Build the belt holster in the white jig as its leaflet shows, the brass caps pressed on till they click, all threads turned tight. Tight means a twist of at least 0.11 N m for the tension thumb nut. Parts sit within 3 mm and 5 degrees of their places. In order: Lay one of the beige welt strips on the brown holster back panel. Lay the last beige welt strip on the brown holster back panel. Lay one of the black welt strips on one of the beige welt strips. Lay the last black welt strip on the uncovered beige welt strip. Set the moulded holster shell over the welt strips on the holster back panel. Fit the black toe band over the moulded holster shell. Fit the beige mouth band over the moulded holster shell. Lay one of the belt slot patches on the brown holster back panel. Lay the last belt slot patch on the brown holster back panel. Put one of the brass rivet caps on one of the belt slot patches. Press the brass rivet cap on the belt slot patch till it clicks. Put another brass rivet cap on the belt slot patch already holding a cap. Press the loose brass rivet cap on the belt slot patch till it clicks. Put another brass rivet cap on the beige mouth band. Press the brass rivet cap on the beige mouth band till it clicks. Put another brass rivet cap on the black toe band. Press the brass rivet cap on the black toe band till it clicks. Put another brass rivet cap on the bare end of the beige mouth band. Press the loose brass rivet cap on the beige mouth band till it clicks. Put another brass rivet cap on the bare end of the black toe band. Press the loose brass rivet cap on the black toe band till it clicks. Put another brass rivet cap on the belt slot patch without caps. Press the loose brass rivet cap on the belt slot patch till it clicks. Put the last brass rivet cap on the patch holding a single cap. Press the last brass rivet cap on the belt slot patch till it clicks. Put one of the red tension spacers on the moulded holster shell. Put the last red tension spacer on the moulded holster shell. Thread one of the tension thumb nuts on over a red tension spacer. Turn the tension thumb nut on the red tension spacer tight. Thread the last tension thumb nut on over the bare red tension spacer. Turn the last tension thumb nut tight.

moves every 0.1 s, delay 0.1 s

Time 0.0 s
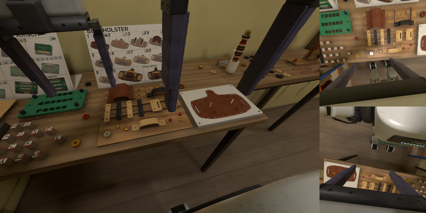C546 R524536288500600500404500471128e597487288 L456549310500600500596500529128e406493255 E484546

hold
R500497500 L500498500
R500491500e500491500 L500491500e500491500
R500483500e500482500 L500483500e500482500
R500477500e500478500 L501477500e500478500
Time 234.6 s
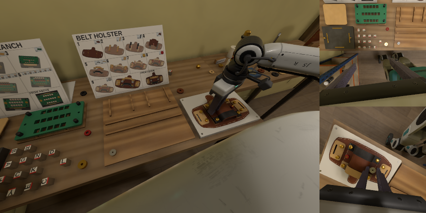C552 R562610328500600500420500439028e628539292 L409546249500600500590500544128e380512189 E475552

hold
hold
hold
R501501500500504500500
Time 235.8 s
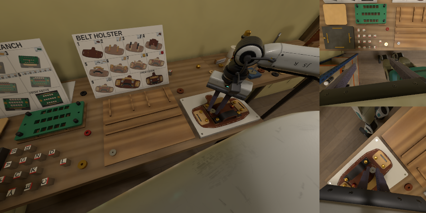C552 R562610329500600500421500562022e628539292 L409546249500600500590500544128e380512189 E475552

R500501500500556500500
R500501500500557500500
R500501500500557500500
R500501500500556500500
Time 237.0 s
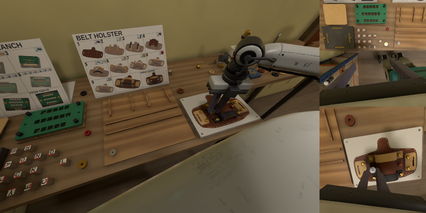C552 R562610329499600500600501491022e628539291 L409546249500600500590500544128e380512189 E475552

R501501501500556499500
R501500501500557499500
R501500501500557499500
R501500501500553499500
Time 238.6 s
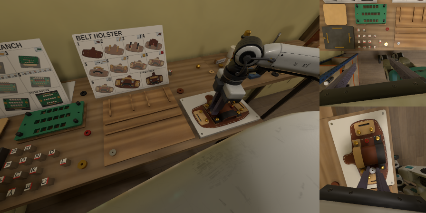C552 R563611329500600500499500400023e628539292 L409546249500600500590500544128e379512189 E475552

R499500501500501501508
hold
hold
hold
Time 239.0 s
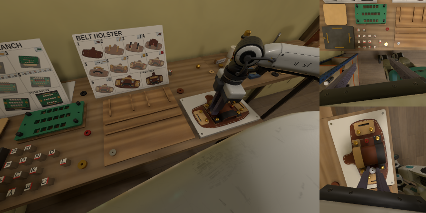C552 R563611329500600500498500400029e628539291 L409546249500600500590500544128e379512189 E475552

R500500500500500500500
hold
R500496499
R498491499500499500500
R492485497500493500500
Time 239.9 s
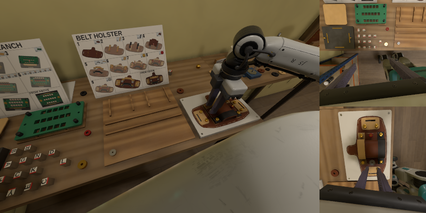C552 R555604325500600500520500402031e624549297 L409546249500600500590500544128e379512189 E475552

R458500483500459500500e466513532
R461500484500458500500e468500530
R463500485500458500500e472494527
R465500485499459501500e471491524
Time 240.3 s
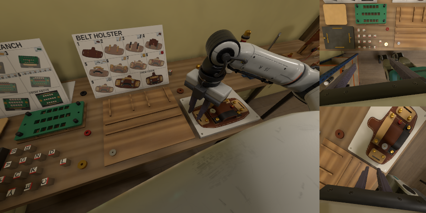C552 R539603319500600500568500427031e608557311 L409546249500600500590500544128e380512189 E475552

R466500485499459501500e470490522
R467500486500458501500e468491520
R467500486500458501500e466490519
R467500487500459500500e463495517
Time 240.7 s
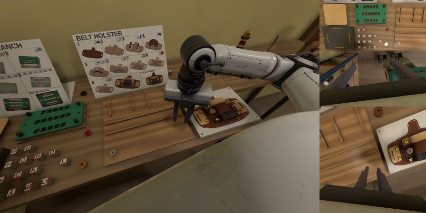C552 R524604312500600500598500482031e594553321 L409546249500600500590500544128e379512189 E475552

R467499487500459501500e463491514
R468500486499458501500e466490512
R468500486499458500500
R467500487500458501500
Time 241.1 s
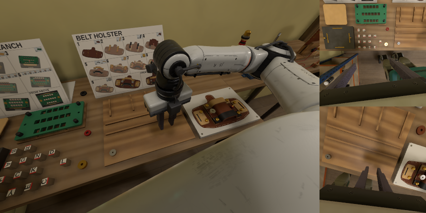C552 R509603306500600500590500544031e578549328 L409546249500600500590500544128e380512189 E475552

R467500487500458501500
R466500486500458501500
R465500485500458501500
R464500485500459501500
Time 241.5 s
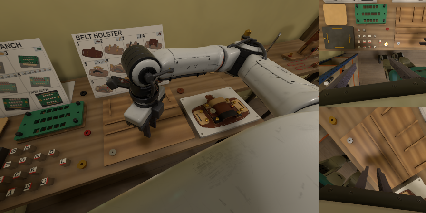C552 R495603300500600500545500589031e560549330 L409545249500600500590500544128e380511189 E475552

R462499485500459500500
R460499483500458500500
R457501482500458501500
R456505482500462501500
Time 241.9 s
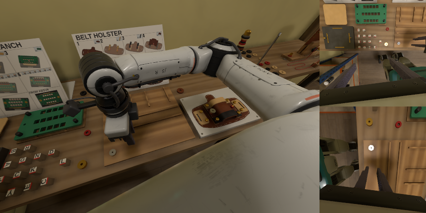C552 R476603292501600500476500597031e541548327 L409545249500600500590500544128e380511189 E475552

R458510483500468501500
R472516488500481501500
R489520495
R498515499
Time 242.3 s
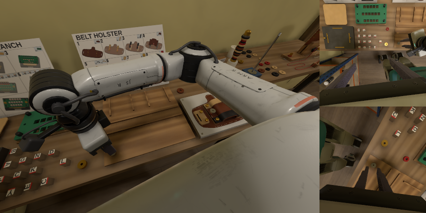C552 R460607285501600500435500576031e525548321 L409545249500600500590500544128e380511189 E475552

R500507500
hold
hold
hold
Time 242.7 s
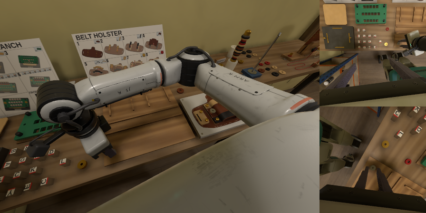C552 R459611284500600500435500576031e525550321 L409545249500600500590500544128e380511189 E475552

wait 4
R500502501500499500504
R500505501
R500510501
R500513500
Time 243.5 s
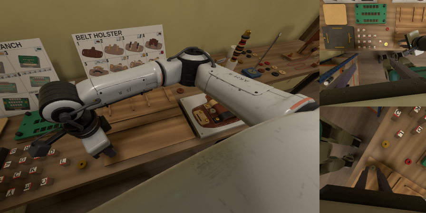C552 R459612285500600500434500575031e525551321 L409545249500600500590500544128e380511189 E475552

R500514500
R500512500
R500508500
R500504500
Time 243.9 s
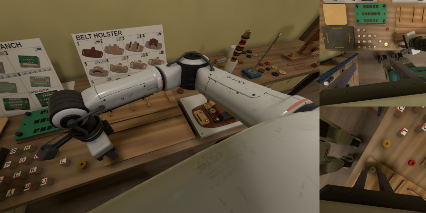C552 R459618285500600500434500575035e525553320 L409545249500600500590500544128e380511189 E475552

hold
hold
R500500500500501500465
hold
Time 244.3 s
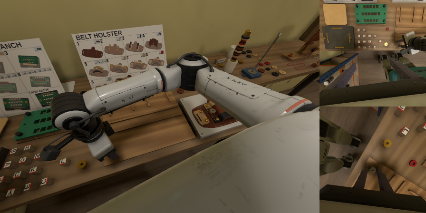C552 R459619285500600500434500575035e525554320 L409545249500600500590500544128e380511189 E475552

hold
hold
hold
hold
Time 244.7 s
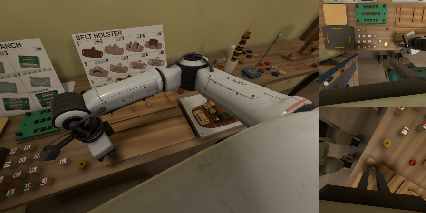C552 R459619285500600500435500576023e525554320 L409545249500600500590500544128e380511189 E475552

R500499500
R500495500
R500489500
R500479500
R502470501
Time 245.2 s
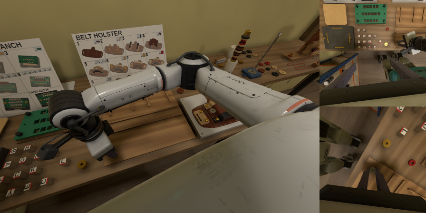C552 R459617285500600500435500576022e525553320 L409545249500600500590500544128e380511189 E475552

R514467506
R529470512
R545482518
R557494522
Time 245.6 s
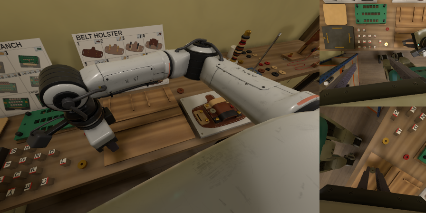C552 R465603287499600501435499576022e531546324 L409545249500600500590500544128e380512189 E475552

R561500524
R562501524
R562501524
R562501524
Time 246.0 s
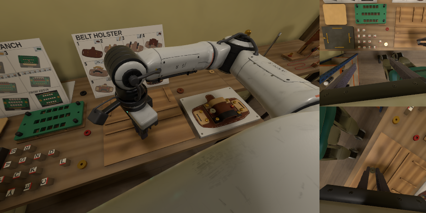C552 R491602298499600500435499576022e558546330 L409545249500600500590500544128e380512189 E475552

R562501524
R562500524
R562501524
R561501525
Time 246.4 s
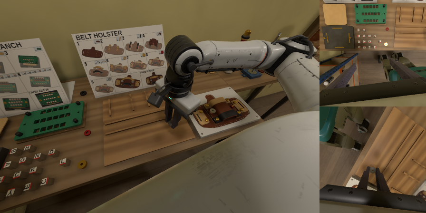C552 R518602308499600500435499576022e591545324 L409545249500600500590500544128e380512189 E475552

R561501525
R561500524
R561500524
R562500525500500499500
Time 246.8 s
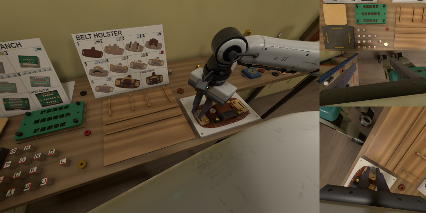C552 R544602319499600500435500576022e618541304 L409545249500600500590500544128e380512189 E475552

R562500524
R560500524
R558500523
R554502521
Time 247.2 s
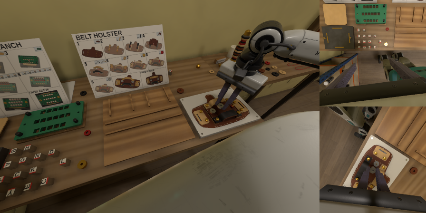C552 R571602330499600499435500576022e631535285 L409545249500600500590500544128e380512189 E475552

R539508515
R522513509
R508511504
R502506501
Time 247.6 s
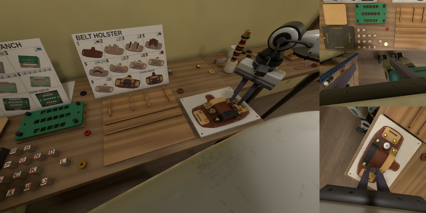C552 R588605337500600500435500576022e634532277 L409545249500600500590500544128e379512189 E475552

hold
hold
hold
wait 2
R499502500
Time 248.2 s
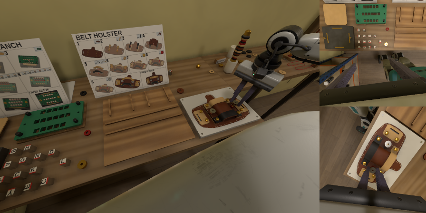C552 R589607337500600500435500576022e634532277 L409545249500600500590500544128e380511189 E475552

R499504500
R500507500
R500508500
R500506500
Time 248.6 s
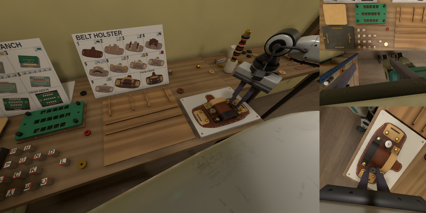C552 R589609337500600500435500576022e634532278 L409545249500600500590500544128e380511189 E475552

R500503500
hold
R500501500
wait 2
R500501500500524500500e501504500
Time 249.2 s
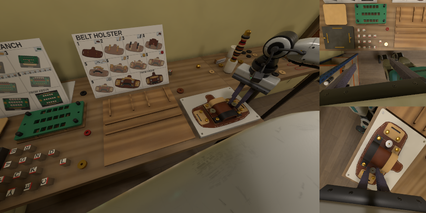C552 R589610338500600500435500576022e634532278 L409545249500600500590500544128e380511189 E475552

R500501500500548500500
R500501500500557500500
R500501500500558500500
R500501500500559500500
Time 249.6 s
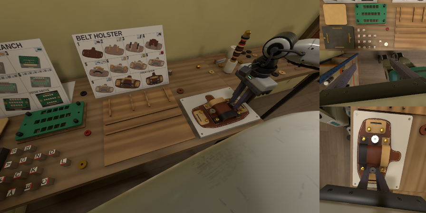C552 R589611338500600500486500599022e634534278 L409546249500600500590500544128e380512189 E475552

R500501500500558500500
R500501500500558500500
R500501500500558500500e500503501
R500501500500558500500
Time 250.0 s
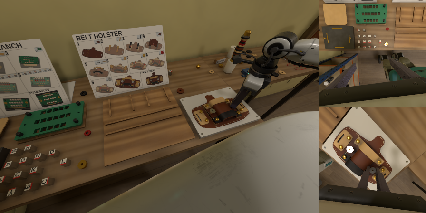C552 R589611337500600500568500574022e634533278 L409546249500600500590500544128e380512189 E475552

R500501500500558500500
R500501500500558500500
R500501500500558500500
R500501500500559500500
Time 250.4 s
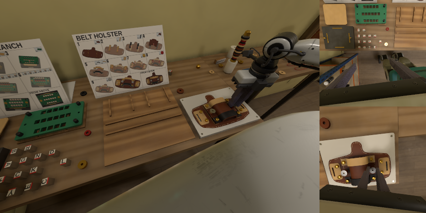C552 R589611337500600500600500495022e634533278 L409546249500600500590500544128e380512189 E475552

R500501500500559499500
R500501500500558500500e500503501
R500501500500558500500
R500501500500558500500
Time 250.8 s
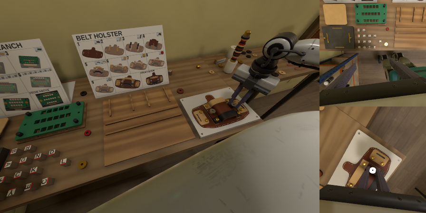C552 R589611337500600500560500420022e634533278 L409546249500600500590500544128e380512189 E475552

R500501500500558500500
R500501500500558500500
R500501500500554500500
R500501500500534500500
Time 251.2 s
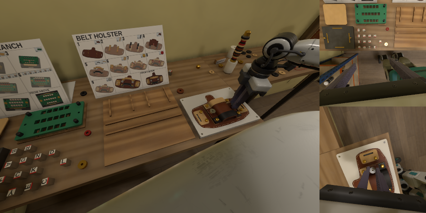C552 R589611337500600500476500403022e634533278 L409546249500600500590500544128e380512189 E475552

hold
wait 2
R500501500500500500510
R500501500500500500506
hold
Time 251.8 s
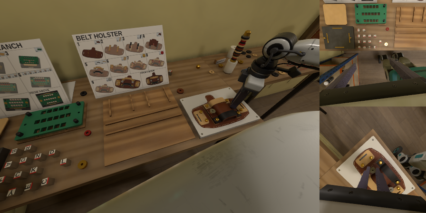C552 R589611338500600500448500414022e634533278 L409546249500600500590500544128e379512189 E475552

hold
hold
hold
R499500499499487500500
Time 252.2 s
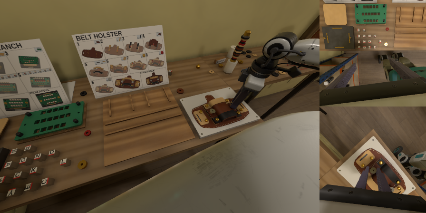C552 R589611338500600501448501415028e634533278 L409546249500600500590500544128e379512189 E475552

R499498499499464500500e501505500
R499497499500449500500
R500497500500445501500
R500499500500444500500
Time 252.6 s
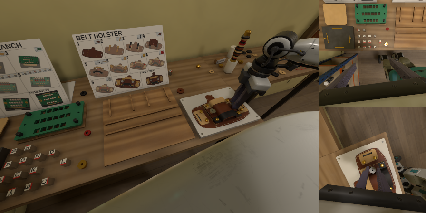C552 R589610337500600500481500402028e634534278 L409546249500600500590500544128e380512189 E475552

R500500501500444500500
R500499500500444500500
R500499500500444500500
R500500500500444500500
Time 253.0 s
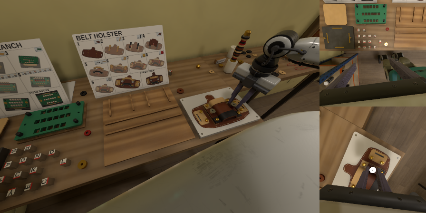C552 R589609337500600500569500427028e634533278 L409546249500600500590500544128e380512189 E475552

R500500500500444500500
R500500500500445500500e501502499
R500500500500445500500
R500500501500444501500
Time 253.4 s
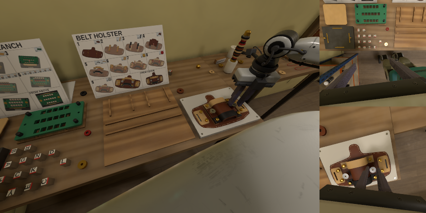C552 R589609337500600500600500503028e634533278 L409546249500600500590500544128e380512189 E475552

R500500500500444501500
R500500500500444500500
R500500500500444500500e500503501
R500500500500444500500
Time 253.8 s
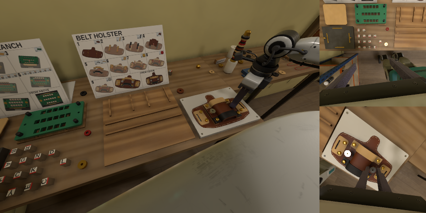C552 R589609337500600500564500577028e634533278 L409546249500600500590500544128e379512189 E475552

R500500500500445500500
R500500500500445500500
R500500500500444500500
R500500500500444500500
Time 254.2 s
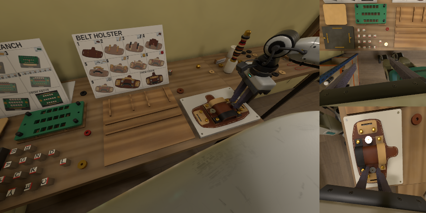C552 R589609337500600500485500599028e634533278 L409546249500600500590500544128e380512189 E475552

R500500500500444500500
R500500500500444500500e500503501
R500501500500444500500
R500502500500445500500
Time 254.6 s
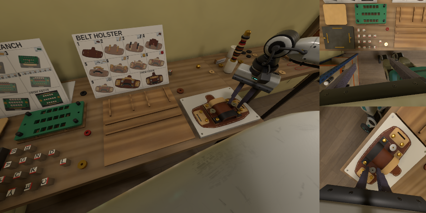C552 R589609337500600500416500554028e634533278 L409546249500600500590500544128e380512189 E475552

R501503500500445500500
R500502500500457500500
R500501499500479500500
hold
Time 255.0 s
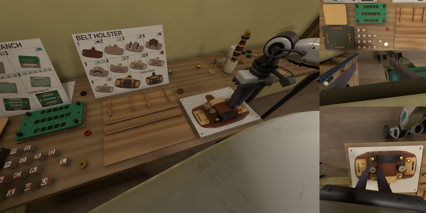C552 R589610338500600500401500486028e634533278 L409546249500600500590500544128e380512189 E475552

hold
hold
hold
R500501500500500499472
hold
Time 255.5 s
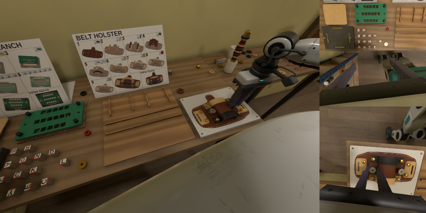C552 R589610337499600500403500476028e634533277 L409546249500600500590500544128e380512189 E475552

hold
hold
hold
hold
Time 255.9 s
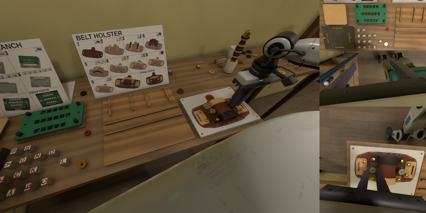C552 R589610337500600500403500476022e634533278 L409546249500600500590500544128e379512189 E475552

R500501500500512500500
R500501500500535501500
R500501500500551501500
R500501500500556500500e500503501
